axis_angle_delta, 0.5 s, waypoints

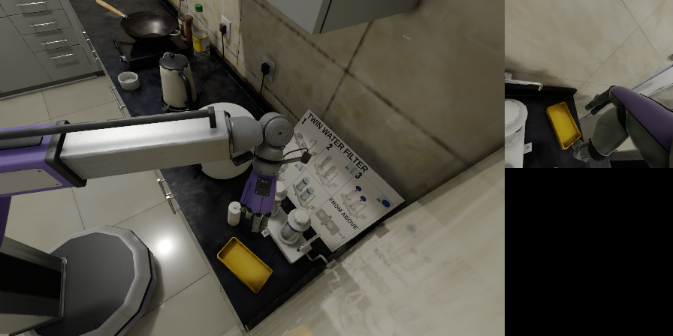R 751 -216 249, 0 0 -100, -50 -86 0, 58, tips 15 11 122, 23 84 123, 6 84 123, -9 32 78, -18 32 70. Base. Camera 587 -408 812, 28 49 -83, 93 -35 12

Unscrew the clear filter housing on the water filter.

position: 0.0 0.1 0.0; gripper: 5.8; thumb: 0.0 0.0 0.0; index: 0.0 0.0 0.0; middle: 0.0 0.0 0.0; ring: 0.0 0.0 0.0; little: 0.1 0.0 0.0
base: 9.8 6.2 0.0
